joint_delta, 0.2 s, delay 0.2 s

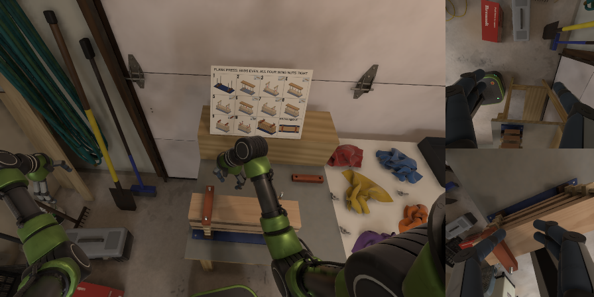R joints -8 5 113 28 -92 138, 498 -114 247, -5 -4 -100, -53 -85 6, 45, tips 0 -32 146, 12 30 147, -12 31 147. L joints 34 28 80 30 -81 132, 602 513 251, 0 0 -100, 96 -27 0, 112, tips 0 66 145, 12 -64 146, -12 -64 147. Torso joints 779. Base. Camera 108 -12 977, 60 -11 -79, -18 -98 0

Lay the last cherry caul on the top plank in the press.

R639527444444530536501t500500500i500499500m500499500 L500500500500500500499t500500500i500500500m500500500 B500500500
